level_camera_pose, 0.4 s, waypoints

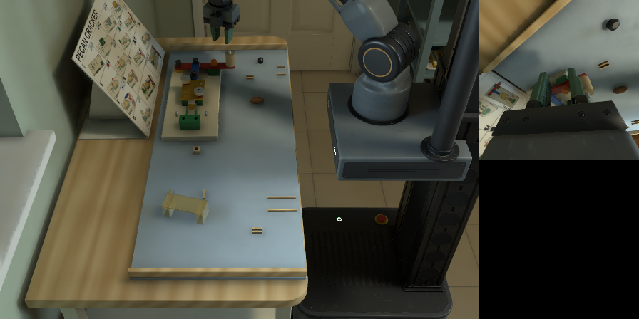R -72 918 1477, 0 100 0, 92 0 -40, 31. Base. Camera 1025, -2 70 72, 100 2 0
R482729619500600500592500460031 B500500500

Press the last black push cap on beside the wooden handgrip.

R509741619500600500596500472031
